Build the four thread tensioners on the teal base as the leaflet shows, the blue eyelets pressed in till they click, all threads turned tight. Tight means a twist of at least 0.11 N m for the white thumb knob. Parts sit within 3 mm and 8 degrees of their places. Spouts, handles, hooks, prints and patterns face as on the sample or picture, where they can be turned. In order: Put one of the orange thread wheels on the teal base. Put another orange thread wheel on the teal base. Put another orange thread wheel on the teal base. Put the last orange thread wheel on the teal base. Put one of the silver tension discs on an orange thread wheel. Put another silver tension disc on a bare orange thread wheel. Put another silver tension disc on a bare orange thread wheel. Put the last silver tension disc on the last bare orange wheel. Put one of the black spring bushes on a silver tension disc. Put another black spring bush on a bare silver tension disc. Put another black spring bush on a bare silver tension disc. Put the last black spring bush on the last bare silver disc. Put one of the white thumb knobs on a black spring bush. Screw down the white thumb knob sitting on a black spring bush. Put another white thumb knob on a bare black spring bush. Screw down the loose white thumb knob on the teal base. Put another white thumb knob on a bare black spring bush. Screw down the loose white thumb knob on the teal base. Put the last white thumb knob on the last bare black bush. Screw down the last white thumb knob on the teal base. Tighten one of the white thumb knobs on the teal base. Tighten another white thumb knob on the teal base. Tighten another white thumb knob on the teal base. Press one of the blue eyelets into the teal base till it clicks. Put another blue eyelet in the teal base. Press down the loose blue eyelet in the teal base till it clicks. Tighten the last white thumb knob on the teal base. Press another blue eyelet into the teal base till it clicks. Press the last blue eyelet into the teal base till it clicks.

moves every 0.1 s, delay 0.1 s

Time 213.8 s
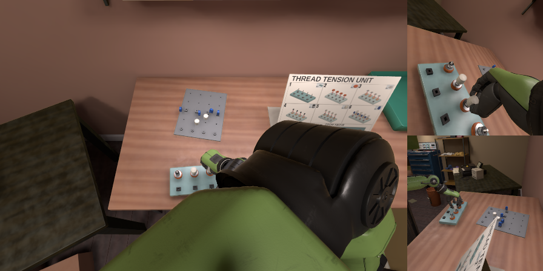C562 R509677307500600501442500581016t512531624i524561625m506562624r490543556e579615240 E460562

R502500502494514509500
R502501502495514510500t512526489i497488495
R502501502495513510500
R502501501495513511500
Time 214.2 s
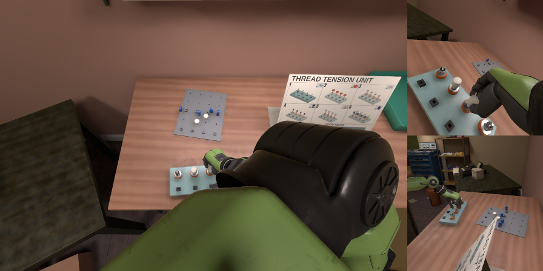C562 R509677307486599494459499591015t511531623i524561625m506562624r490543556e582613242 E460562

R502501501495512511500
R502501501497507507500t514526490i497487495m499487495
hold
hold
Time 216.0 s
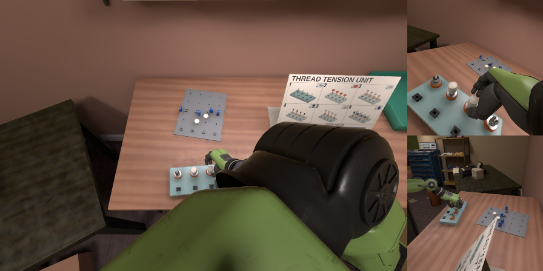C562 R509677307473596492472500596034t515522625i523571625m506571625r490540566e585611242 E460562

R500487503
R496485517501502498500
R492487532501504496500
R489496543501506494500
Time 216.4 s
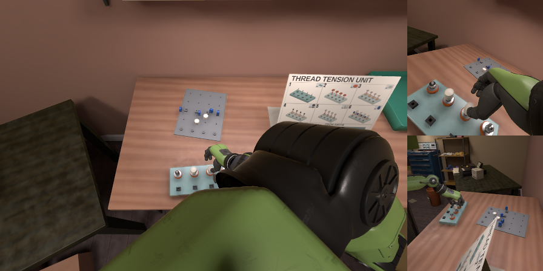C562 R508671314475597494474500597034t515522625i523571625m506571625r490540566e585613250 E460562

R487505549502506493500
R487508550502505493500
R487508551502504493500
R488508551502503494500
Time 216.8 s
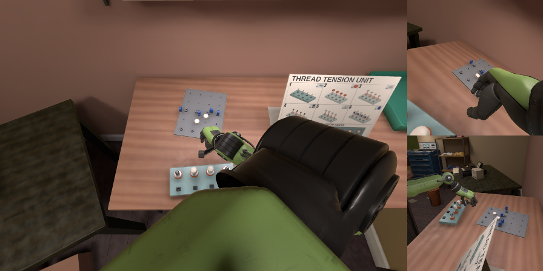C562 R503674335485599497482500598034t515522625i523571625m506571625r490540566e571624264 E460562

R488508551501502494500
R489508551501501493500
R489508549501500493500
R491508544502498494500
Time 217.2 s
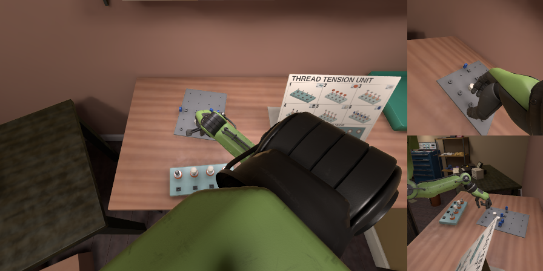C562 R499678354494600498484501599034t515522625i523571625m506571625r490540566e560628276 E460562

R493508535502497496500
R496508522501498497500
R499507511
R500504504501499500500
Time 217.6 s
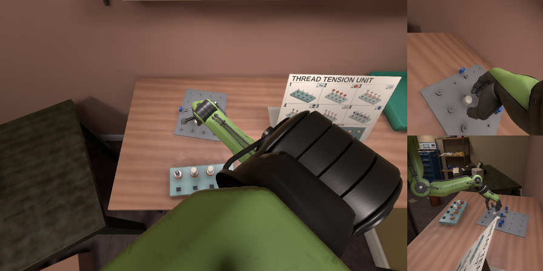C562 R496682367500600499481501598034t515522625i523571625m506571625r490540566e550629287 E460562

R500501501
R500500500500500500500
hold
R500500500
R500501500
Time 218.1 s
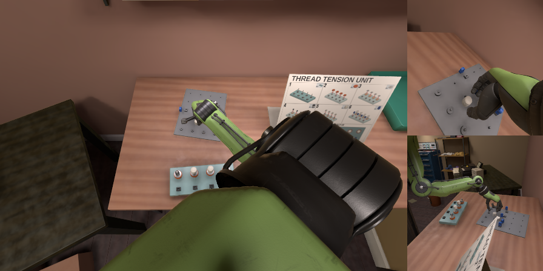C562 R496683368500600500480500598034t515522625i523571625m506571625r490540566e549629288 E460562

R498506504500499500500
R495511507
R496513506500499500500
R499512502500498500500
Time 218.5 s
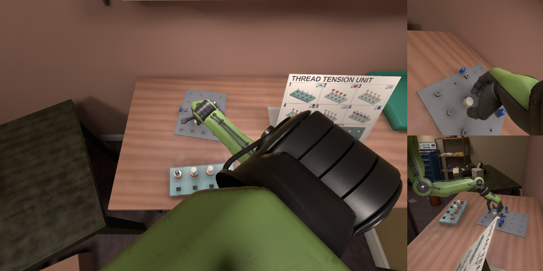C562 R495686370500600500479500598034t515522625i523571625m506571625r490540566e546629289 E460562

R501510500
R501508500
R500505500
R500503500500499500500
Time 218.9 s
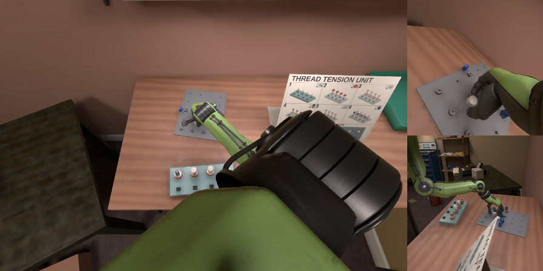C562 R495690370500600500478500597034t515522625i523571625m506571625r490540566e545629289 E460562

hold
hold
hold
Rt500506500i500495500m500496500
hold
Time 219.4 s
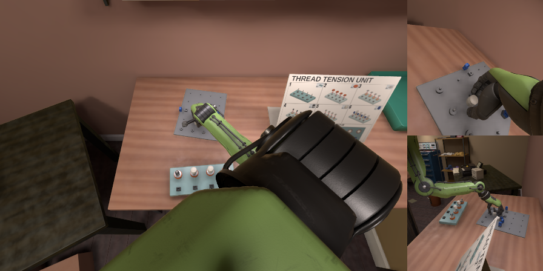C562 R495691370500600500477500597031t515524625i523570625m506570625r490540566e545629289 E460562

Rt500506500i500495500m500496500
Rt500505500i500495500m500496500
Rt500505500i500495500m500496500
Rt500502500i500500499m500496501
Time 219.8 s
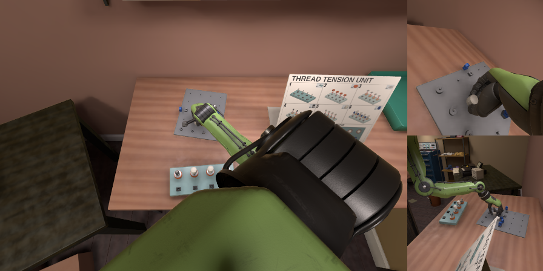C562 R495691370500600500477500597020t514530625i524565626m506565625r490540566e545629289 E460562

Rt501499499i500501499m500496500
Rt501504499i500497499m500500499
Rt501509498i500494500m500499499r500500499
Rm500499499r500500497
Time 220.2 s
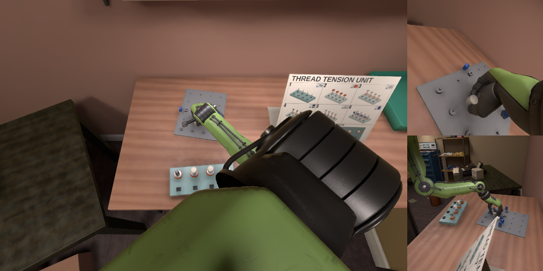C562 R495691370500600500477500597020t515530624i524565625m506564625r490540566e545629289 E460562

Rt500509498i499494499m500497499
Rt501509498i499493498m500496499r500500497
Rr500500497
hold
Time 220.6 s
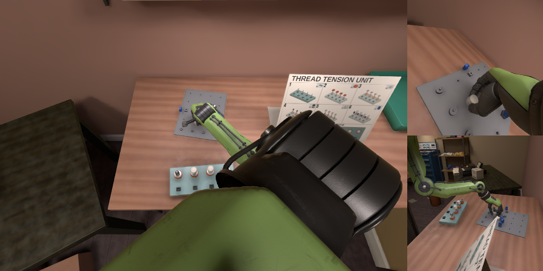C562 R495690370500600500477500597018t514531625i524564626m506563625r490540562e545629289 E460562

Rt502510497m500496498r500500497
Rt502512497i498493498r500501497
R499497500
R499491500500501500500r500501498
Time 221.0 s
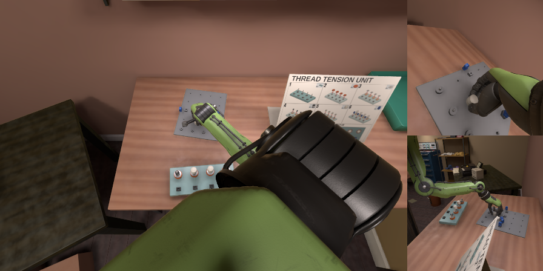C562 R495690370500600500477500597017t515531625i524564626m506563625r490541558e545629289 E460562

R502482495500502500500r500501498
R507472486500503500500
R513472475
R518481464500500500500i499492498r500501499
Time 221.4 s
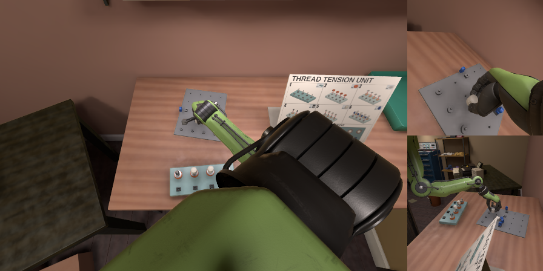C562 R498680364500600500480500598017t515531625i524564626m506563625r490542556e553629285 E460562

R521489458500498500500
R521491456500497500500
R521491456500495500500
R521492456500494500500
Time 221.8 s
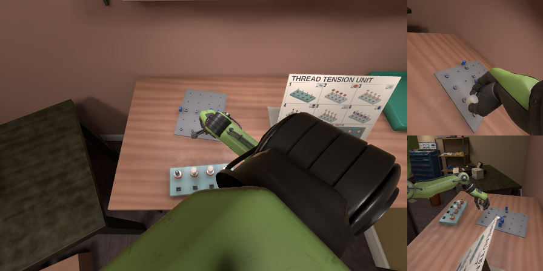C562 R507675346500600501476499597017t515531625i524564626m506563625r490543555e569625273 E460562

R521492456499493500500
R521492455499491500500
R521492456500488500500
R520493458500485500500
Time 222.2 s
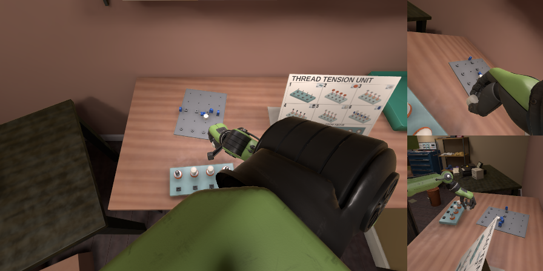C562 R517671327500600501462499593017t515531625i524564626m506563625r490543555e588613264 E460562

R518493462500484500500
R516494467499483500500
R513496473499484500500
R511498479499486500500
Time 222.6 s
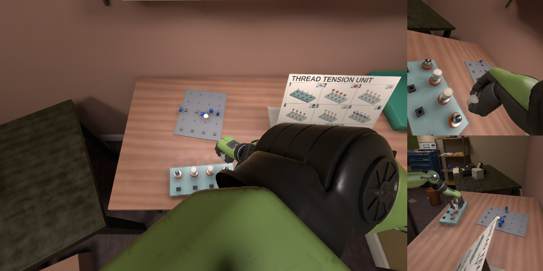C562 R523669313500600500441500581017t515531625i524564626m506563625r490543555e601597263 E460562

R508501485500490500500
R505504490500495500500
R503505494
hold
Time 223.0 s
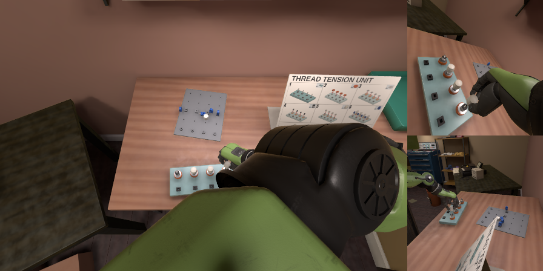C562 R525670308500600500433500575017t515531625i524564626m506563625r490543555e604592263 E460562

R501500500500500500500
hold
hold
R500504500
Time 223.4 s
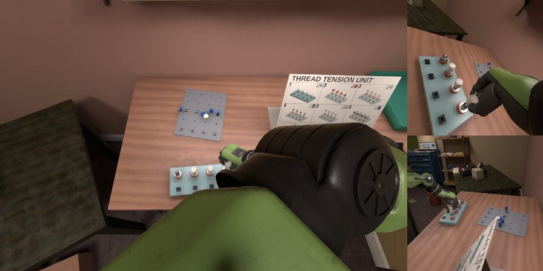C562 R526670308500600500433500574017t515531625i524564626m506563625r490543555e604592263 E460562

R501507499500502499500
R501507499
R500507500500502500500
R499506501
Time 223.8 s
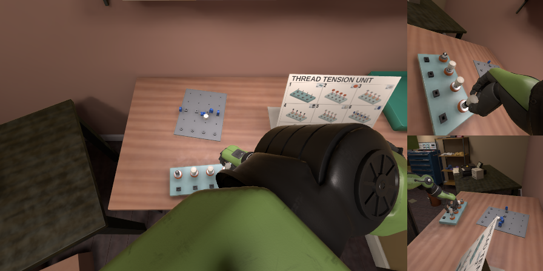C562 R526673308500600500435500576017t515531625i524564626m506563625r490543555e603595260 E460562

R500505500500502500500
R500504500
R500503500
R500502500
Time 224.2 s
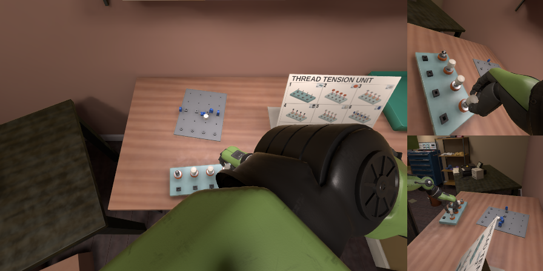C562 R526675308500600500437500577017t515531625i524564626m506563625r490543555e601597257 E460562

Ri498491497m500497499
hold
hold
R500502500500501500500
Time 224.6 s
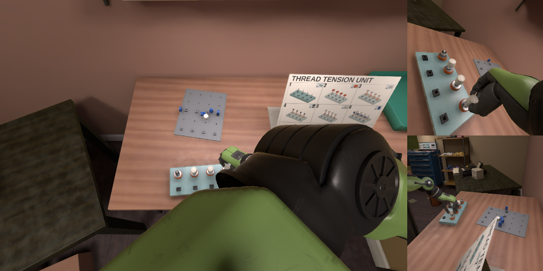C562 R526675308500600500437500577017t515531625i524564626m506563625r490543555e601597257 E460562

R500503500
R500503500
R500502500
R501502500
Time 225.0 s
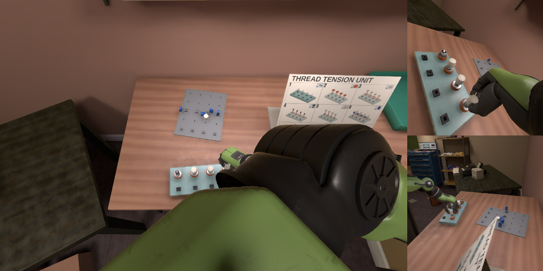C562 R526676308500600500437500578017t514531625i523564625m506563625r490543555e600598256 E460562

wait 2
Rt501506499i500496499m500499500
Rt501500500i500500501m500500501
Rt500499500i500502500m500502500
Rt500497500i499503500m500503500
Rt500496499i500504499m500504499
Rt500496500m500504500
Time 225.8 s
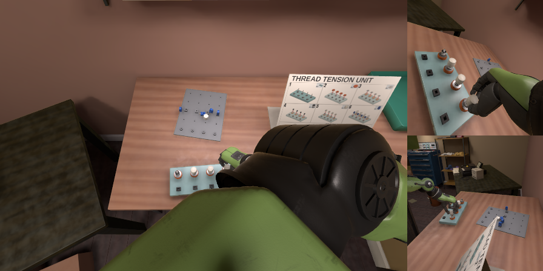C562 R526676308500600500437500578023t514528625i523567626m506565625r490543555e600598256 E460562

Rt500496500i500502500m500501500r500500501
Rt500498500i500500501m500501500r500499505
R499500500500501500500t501500500i500499500r500497506
R498500501r500497507
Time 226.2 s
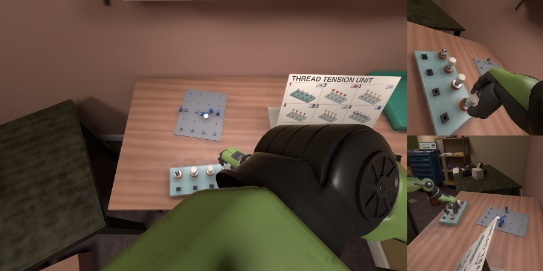C562 R526676308500600500437500578029t514524625i524569626m506568625r490542557e600598256 E460562

R496500499500501500500m500500501r500499505
R494501495500501500500r500500504
R494501491500500500500
R496501487500498500500
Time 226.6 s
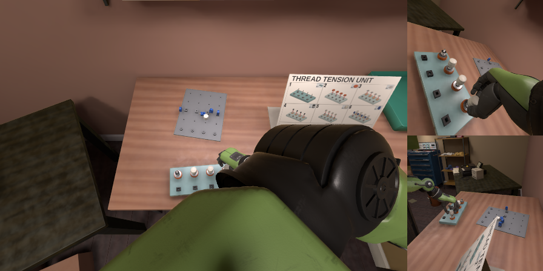C562 R525677307500600500439500579028t515525625i524568625m507568625r490540564e598600253 E460562

R507500494500496500500
R522500511500494500500m500499499
R522501523500497500500m499496498
R506502524499506499500m499494498
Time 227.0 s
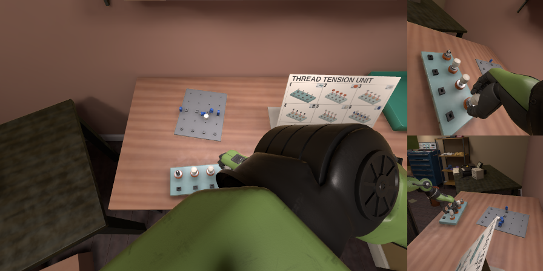C562 R528676307500600501434499575031t515525625i524570626m507573627r490540566e603596257 E460562

R486501511500510500500m500499500
R471499490501507500500
R476499477500501500500
R494498476500495500500
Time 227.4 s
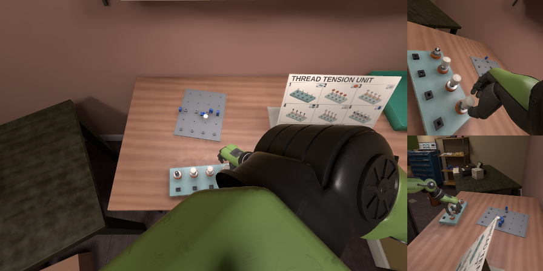C562 R524677310501600500441500581031t510521625i524568625m506568625r490540566e596602254 E460562

R516500490500492500500t503504499
R529501512500492500500t500501500
R524502523499497500500
R506502523499506500500m499495499
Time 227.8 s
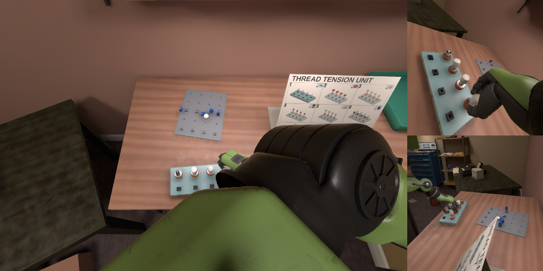C562 R529677308500600501433499575031t515525624i525573626m507570626r490540566e604593261 E460562

R485500510500510500500m500499500
R470499490501507499500
R476499478500501499500
R494498477500495501500t507505500
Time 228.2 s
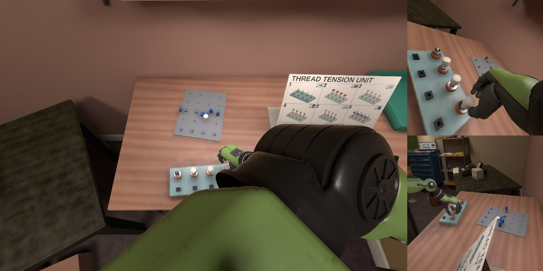C562 R522677309501600500441500581033t510520625i524568625m507568625r490540566e594604250 E460562

R516500489500492500500t504504499
R529501511500492500500t501501500
R524501523499497500500m499498499
R506502523499506500500m499495499
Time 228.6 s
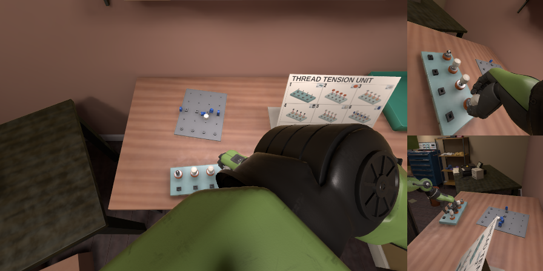C562 R529677308500600501433499575031t516525625i525572626m507570626r490540566e604593261 E460562

R486501510500510500500m500499500
R471499490501508500500
R476499478500501499500
R494498476500495500500t506504499
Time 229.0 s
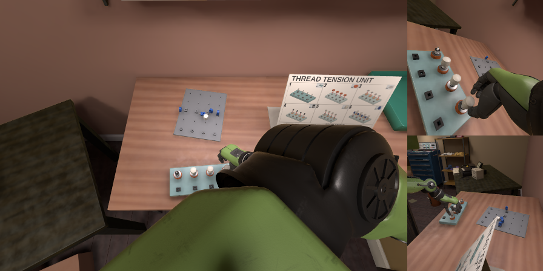C562 R523677309500600500442500581033t511520625i524568625m507568626r490540566e594604250 E460562

R515500490500492500500t503504499
R529501511500491501500t500501500
R524501523499497500500m499498499
R506502523499507499500m499495498
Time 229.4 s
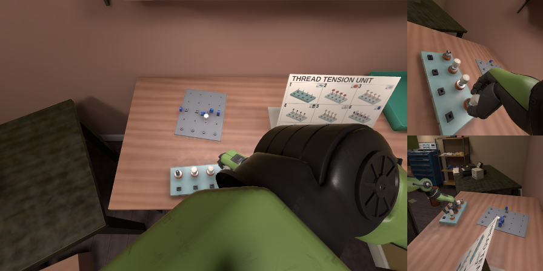C562 R529677308500600501433499574031t515526624i525573626m507570626r490540566e604593261 E460562

R486501510500510500500m500499500
R471499489501507500500
R476498478500501500500
R494498477500495500500t506504500
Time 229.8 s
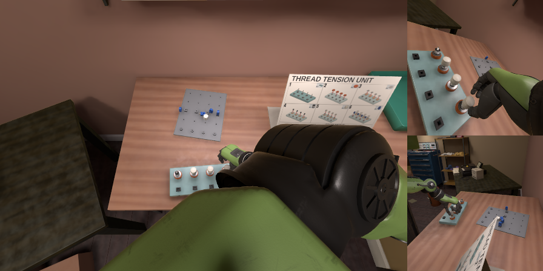C562 R523677309500600500442500581032t510521625i524568625m506568626r490540566e594604250 E460562

R516501490500492500500
R529501511500492500500
R524501523499497500500m499498499
R506502523499506500500m499495498
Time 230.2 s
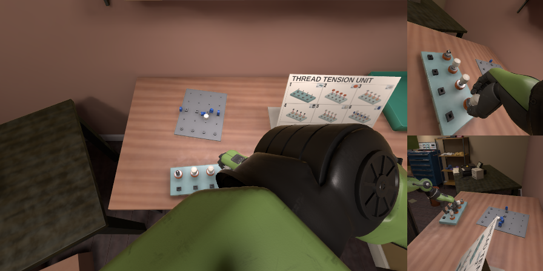C562 R528677307500600501434499575031t515526625i525571626m507572627r490540566e602596257 E460562

R485501510500510500500m500499499
R470499489501507499500
R476499478500501499500
R494498477500495501500
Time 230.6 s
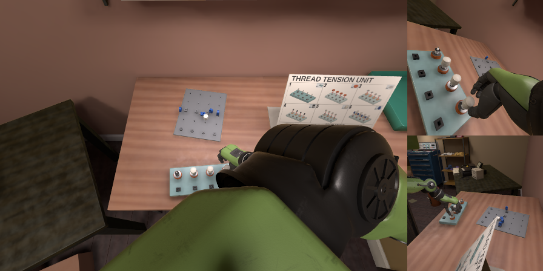C562 R522677309501600500441500581032t511521625i524568625m506568625r490540566e594604250 E460562

R516500490500492500500
R529500511500492500500
R524501523499497500500
R506502523499506500500m499496499
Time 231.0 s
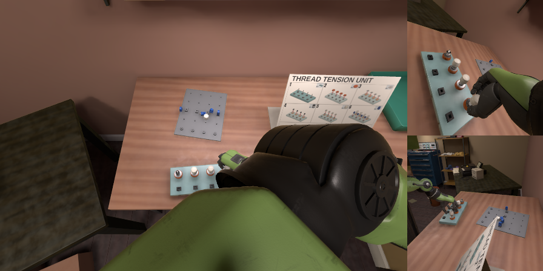C562 R529676308500600501433499575030t515526625i525572626m507570625r490540566e604593261 E460562

R486501510500510500500
R471499489501507499500
R477499479500501499500
R496498479500495501500
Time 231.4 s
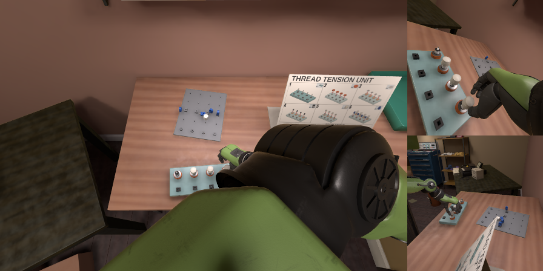C562 R523677309501600500441500581032t510521625i524568625m506568625r490540566e594604250 E460562

R516500491500493500500t503504499
R525501509500493500500t500501499
R520502519499498500500
R504501520499506500500
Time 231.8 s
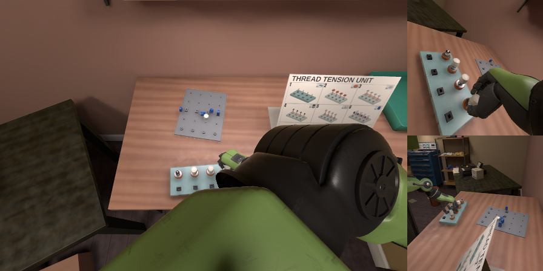C562 R528677308500600501434500575029t515526624i525571626m506569625r490540566e603594260 E460562

R486500509500509500500
R475499493501506500500
R481499482500501499500
R497499480500495500500t507504500
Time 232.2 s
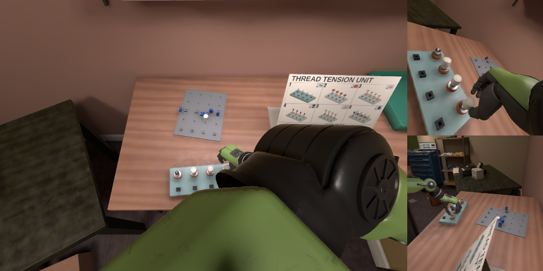C562 R524677310500600500441500581031t509522624i524568625m506568625r490540566e597601254 E460562

R514501490500492500500t504504500
R524501507500492500500t501501500
R519501518499498500500
R503502520499507500500
